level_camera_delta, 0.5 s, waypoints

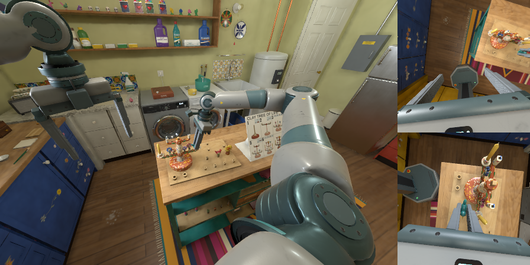R -15 483 542, -23 97 -7, -31 0 95, 17. L -273 248 292, 0 100 0, 73 0 68, 128. Camera 678, 0 59 81, 100 0 0

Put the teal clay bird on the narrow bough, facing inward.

R374422512499500500494 L500500500
